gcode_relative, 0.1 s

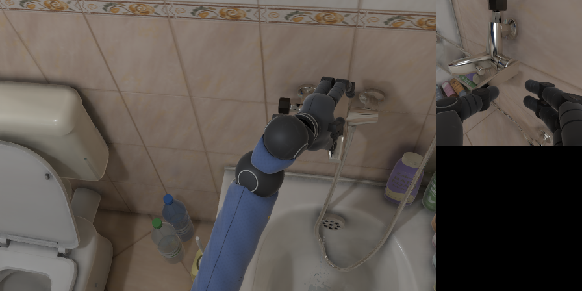R 867 -684 1095, 67 -35 -65, 69 -1 72, 42, tips 0 -29 174, 15 36 178, -15 36 178. Camera 198 -655 2115, 47 18 -86, 17 -98 -12

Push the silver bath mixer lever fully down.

G91 G1 X0.0 Y0.0 Z0.0 A0.0 B0.0 C0.0 S55.4
M100 (thumb) 0.0 -2.1 0.0
